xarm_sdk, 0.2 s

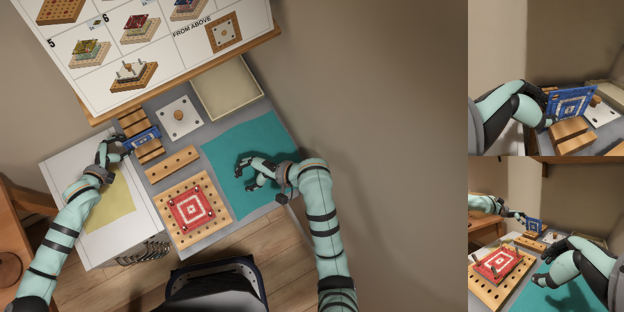R 430 -161 135, -25 59 -77, 92 39 0, 30, tips 13 18 105, 18 60 105, 4 61 105. L 600 137 65, 25 -75 -62, -95 -32 0, 16, tips 12 -25 104, 20 -54 106, 5 -54 105. Base. Camera 275 -95 1147, 22 -5 -97, -19 -98 1
right.set_servo_cartesian([429.8, -161.2, 135.2, 179.8, -39.9, 113.3])
right.set_gripper_position(315)
right.move_thumb(12.8, 18.2, 104.6)
right.move_index(17.7, 60.3, 104.9)
right.move_middle(3.7, 60.9, 104.9)
left.set_servo_cartesian([599.6, 136.6, 65.3, 179.8, -52.0, -71.4])
left.set_gripper_position(172)
left.move_thumb(12.4, -24.8, 104.5)
left.move_index(20.2, -53.6, 105.8)
left.move_middle(5.2, -53.8, 105.1)
base.move(0.0, 0.0, 0.0)

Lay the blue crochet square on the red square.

right.set_servo_cartesian([429.7, -160.9, 135.3, 179.7, -39.9, 113.3])
right.set_gripper_position(320)
right.move_thumb(12.9, 18.3, 104.7)
right.move_index(17.7, 60.6, 104.9)
right.move_middle(3.7, 60.9, 104.8)
left.set_servo_cartesian([599.6, 136.9, 64.7, 179.7, -52.1, -71.3])
left.set_gripper_position(173)
left.move_thumb(12.4, -24.5, 104.5)
left.move_middle(5.1, -53.2, 105.1)
